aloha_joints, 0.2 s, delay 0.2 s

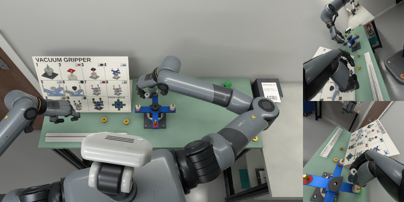R joints 31 75 -39 129 83 -60 -4, 464 -161 170, -12 -5 -99, 49 86 -11, 14, tips 17 31 123, 25 61 125, 6 61 124, -13 42 57. L joints 15 76 -15 133 102 -69 -37, 418 184 207, -1 0 -100, -9 100 0, 13, tips 17 -26 108, 26 -67 109, 6 -44 75, -13 -41 66. Torso joints 749. Camera -39 -46 1141, 43 -12 -89, -25 -97 0
[0.259, 1.321, -0.260, 2.324, 1.781, -1.203, -0.644, 0.13, 0.017, -0.026, 0.108, 0.026, -0.067, 0.109, 0.006, -0.044, 0.075, -0.013, -0.041, 0.066, 0.543, 1.303, -0.681, 2.258, 1.440, -1.043, -0.064, 0.15, 0.017, 0.031, 0.123, 0.025, 0.061, 0.125, 0.006, 0.061, 0.124, -0.013, 0.042, 0.057, 0.749]

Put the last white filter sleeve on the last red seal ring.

[0.259, 1.321, -0.260, 2.325, 1.781, -1.203, -0.645, 0.13, 0.017, -0.026, 0.108, 0.026, -0.067, 0.109, 0.006, -0.043, 0.074, -0.013, -0.041, 0.066, 0.605, 1.309, -0.607, 2.279, 1.850, -1.316, -0.715, 0.00, 0.018, 0.043, 0.120, 0.024, 0.054, 0.123, 0.006, 0.057, 0.122, -0.013, 0.042, 0.057, 0.749]
